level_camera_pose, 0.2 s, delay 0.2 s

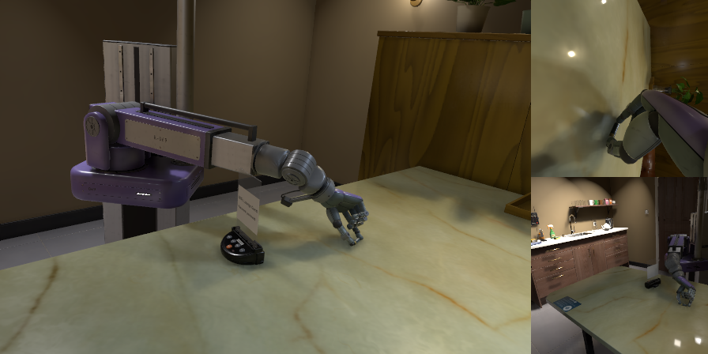R 251 429 892, 47 77 -44, 64 5 77, 13, tips 15 25 122, 15 70 123, 6 36 86, -8 31 78, -18 32 70. Camera 443, 2 31 95, 100 -7 0
R563607473547577456564505577013t500500500i500500500m500500500r500500500l500500500

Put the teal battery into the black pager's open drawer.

R563607473547577456564505577000t500506499i501493499m500499497r500499496l501499496
